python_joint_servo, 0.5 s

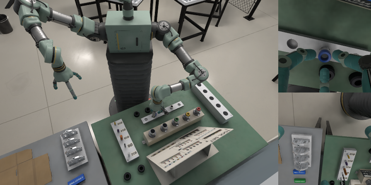R joints -25 134 20 118 -79 75 107, 397 -337 318, 0 0 -100, 0 100 0, 142, tips 0 -82 147, 71 41 147, -71 41 147. L joints 64 39 -83 112 -147 108 16, 428 167 55, 0 0 -100, 93 -37 0, 34, tips 0 24 146, 22 -13 146, -22 -13 146. Torso joints 416. Base. Camera 980 32 1044, -59 2 -80, 3 100 1
right.servo_j([-0.430, 2.338, 0.346, 2.060, -1.372, 1.304, 1.862])
right.gripper.move(0.142)
right.move_thumb(0.000, -0.082, 0.147)
right.move_index(0.071, 0.041, 0.147)
right.move_middle(-0.071, 0.041, 0.147)
left.servo_j([1.112, 0.681, -1.442, 1.960, -2.565, 1.881, 0.282])
left.gripper.move(0.034)
left.move_thumb(0.000, 0.024, 0.146)
left.move_index(0.022, -0.013, 0.146)
left.move_middle(-0.022, -0.013, 0.146)
torso.move(0.416)
base.move(0.000, 0.000, 0.000)

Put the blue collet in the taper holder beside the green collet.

left.servo_j([1.087, 0.675, -1.449, 1.937, -2.578, 1.854, 0.283])
left.gripper.move(0.019)
left.move_thumb(0.000, 0.016, 0.146)
left.move_index(0.015, -0.009, 0.147)
left.move_middle(-0.015, -0.009, 0.146)
